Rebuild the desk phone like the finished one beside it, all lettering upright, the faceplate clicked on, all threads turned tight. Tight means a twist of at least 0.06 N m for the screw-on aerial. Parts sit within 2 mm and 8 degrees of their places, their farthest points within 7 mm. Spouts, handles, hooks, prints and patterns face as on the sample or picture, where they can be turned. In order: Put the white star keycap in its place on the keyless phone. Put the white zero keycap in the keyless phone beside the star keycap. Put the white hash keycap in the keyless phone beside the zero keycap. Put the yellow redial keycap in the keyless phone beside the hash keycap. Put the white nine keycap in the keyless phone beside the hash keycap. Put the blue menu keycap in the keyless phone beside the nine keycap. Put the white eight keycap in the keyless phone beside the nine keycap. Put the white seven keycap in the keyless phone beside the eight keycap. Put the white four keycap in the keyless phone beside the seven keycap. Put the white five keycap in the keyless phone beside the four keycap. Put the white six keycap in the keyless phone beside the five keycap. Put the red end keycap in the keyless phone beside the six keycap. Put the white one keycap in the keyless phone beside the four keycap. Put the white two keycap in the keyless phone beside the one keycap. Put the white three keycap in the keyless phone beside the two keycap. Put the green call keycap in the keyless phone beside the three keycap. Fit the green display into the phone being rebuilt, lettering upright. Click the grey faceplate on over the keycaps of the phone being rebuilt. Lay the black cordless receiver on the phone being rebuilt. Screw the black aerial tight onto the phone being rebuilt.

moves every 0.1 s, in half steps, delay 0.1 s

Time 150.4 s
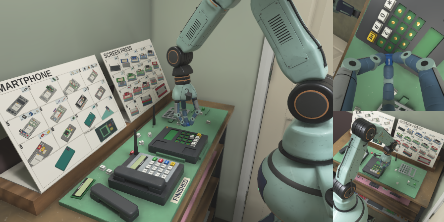C524 R523607470515597481412522542013t500486647i513508647m488507646e559483445

R523508477505572479500
R516518484503548485500
R507526493501524491500
R502518497
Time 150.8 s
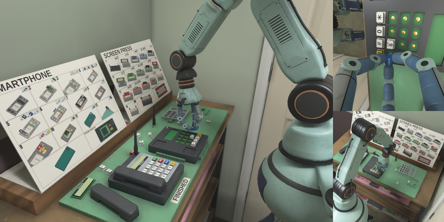C524 R528610466518595476443530576013t500486647i513508646m488507646e559483446

R500506500
hold
hold
R503506499497500501500
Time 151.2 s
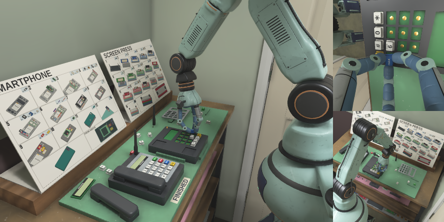C524 R528611466519595476444530577013t500486647i513508646m488507646e558484447

R504512501496502502500
R502512501496500502500
R500508500
R498504503
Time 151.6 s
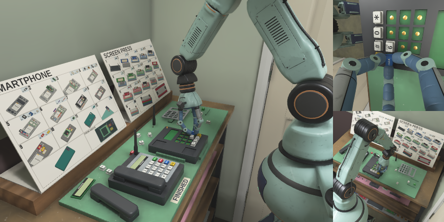C524 R528613466518595473444532576013t500486647i513508646m488507646e557485448

R498502506
R499502504
hold
R499502502
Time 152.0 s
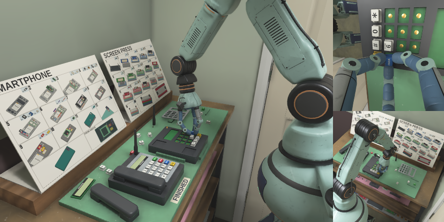C524 R528614466518595473444532576012t500486647i513508646m488507646e557486449

Rm500499501
hold
hold
Rt500502499i498499499
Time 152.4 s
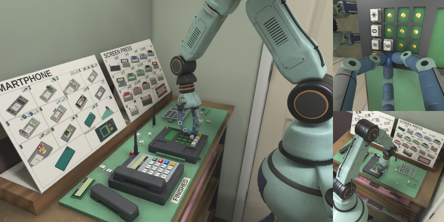C524 R528614467518595474444532576012t500486647i513507646m488506646e557486449

Rt500501500i499500500m500500499
Rt500498500i502501500m498502500
Rt500496500i504502500m496503500
Rt500496500
